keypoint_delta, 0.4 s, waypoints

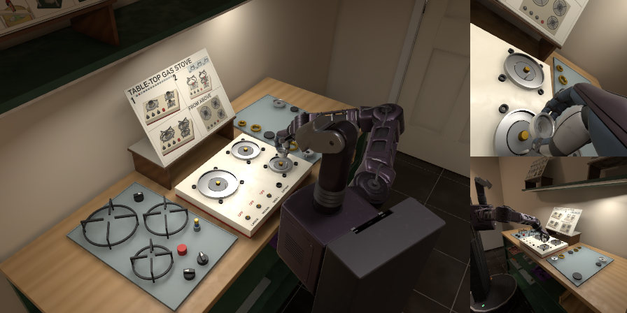R 175 949 1185, 0 100 0, -42 0 91, 31, tips 12 17 105, 20 60 105, 5 60 106, -9 36 47, -18 35 43. Base. Camera 1873, 0 64 77, 100 0 0

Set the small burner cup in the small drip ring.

R500500500476501510524501489t501516497i499492498m501493498r500500500l500500500 B500500500
